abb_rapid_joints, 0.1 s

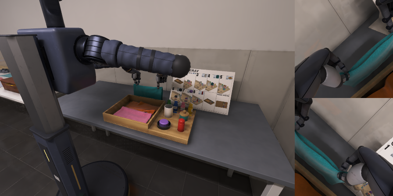R joints 61 70 -76 110 59 -44 33, 531 -289 157, 2 8 -100, 96 28 4, 0, tips 16 34 125, 18 52 126, 7 45 63, -10 43 56, -22 42 50. L joints 62 6 -80 95 26 -85 77, 517 -110 156, 2 -7 -100, -99 13 -3, 0, tips 16 -38 123, 16 -55 125, 6 -45 63, -10 -43 56, -22 -42 51. Torso joints 761. Base. Camera -369 -692 534, 79 44 -43, 48 -88 -2
T_ROB_R: MoveAbsJ [60.8,70.3,-76.1,110.4,59.0,-44.1,33.3], vmax, fine, tool0;
T_ROB_R: g_MoveTo 0.0;
T_ROB_R: Set_thumb [15.9,34.3,125.0];
T_ROB_R: Set_index [18.0,51.7,125.8];
T_ROB_R: Set_middle [6.6,44.8,62.8];
T_ROB_R: Set_ring [-10.2,43.1,55.9];
T_ROB_R: Set_little [-21.9,41.7,50.4];
T_ROB_L: MoveAbsJ [62.5,5.7,-80.3,94.7,26.0,-85.3,77.0], vmax, fine, tool0;
T_ROB_L: g_MoveTo 0.0;
T_ROB_L: Set_thumb [16.0,-38.3,123.4];
T_ROB_L: Set_index [16.3,-54.6,124.6];
T_ROB_L: Set_middle [6.3,-45.1,62.9];
T_ROB_L: Set_ring [-10.1,-43.1,55.8];
T_ROB_L: Set_little [-21.8,-41.6,50.7];
Set_torso [760.8];
Set_base [0.0,0.0,0.0];

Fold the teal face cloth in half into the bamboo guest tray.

T_ROB_R: MoveAbsJ [60.8,70.3,-76.1,110.4,59.1,-44.1,33.3], vmax, fine, tool0;
T_ROB_R: Set_thumb [16.5,54.8,117.5];
T_ROB_R: Set_index [19.9,31.5,116.9];
T_ROB_R: Set_middle [6.6,44.6,63.4];
T_ROB_R: Set_ring [-10.3,43.3,55.8];
T_ROB_R: Set_little [-21.4,41.4,50.5];
T_ROB_L: Set_thumb [17.1,-52.7,117.8];
T_ROB_L: Set_index [18.7,-41.1,119.1];
T_ROB_L: Set_middle [6.2,-45.2,62.9];
T_ROB_L: Set_ring [-10.2,-43.4,55.7];
T_ROB_L: Set_little [-21.4,-41.5,50.7];
